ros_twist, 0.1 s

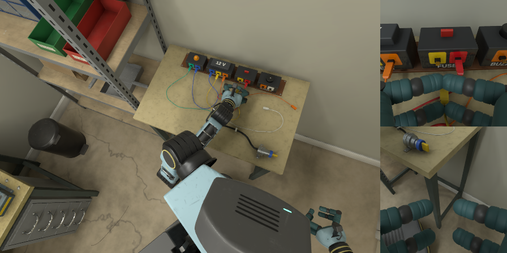R 316 -165 81, 35 74 -57, 91 -42 0, 18, tips 19 -17 109, 19 17 109, -19 17 109, -19 -17 109. L 444 387 53, 76 38 -52, 45 -89 0, 0, tips 19 5 107, 19 -6 107, -19 -6 110, -19 9 110. Base. Camera 73 74 983, 9 32 -94, 79 -61 -13

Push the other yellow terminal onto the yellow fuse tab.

right_twist: {linear: {x: 0.004, y: -0.001, z: -0.002}, angular: {x: 0.00, y: 0.00, z: 0.00}}
right_gripper: {position: 0.018}
right_thumb: {thumb_x: 0.000, thumb_y: 0.000, thumb_z: 0.000}
right_index: {index_x: 0.000, index_y: 0.000, index_z: 0.000}
right_middle: {middle_x: 0.000, middle_y: 0.000, middle_z: 0.000}
right_ring: {ring_x: 0.000, ring_y: 0.000, ring_z: 0.000}
left_twist: {linear: {x: 0.035, y: 0.023, z: -0.010}, angular: {x: 0.03, y: 0.02, z: 0.06}}
left_gripper: {position: 0.000}
left_thumb: {thumb_x: 0.000, thumb_y: 0.018, thumb_z: 0.031}
left_index: {index_x: 0.000, index_y: -0.028, index_z: 0.049}
left_middle: {middle_x: 0.000, middle_y: -0.020, middle_z: 0.030}
left_ring: {ring_x: 0.000, ring_y: 0.019, ring_z: 0.031}
cmd_vel: {linear: {x: 0.000, y: 0.000}, angular: {z: 0.00}}
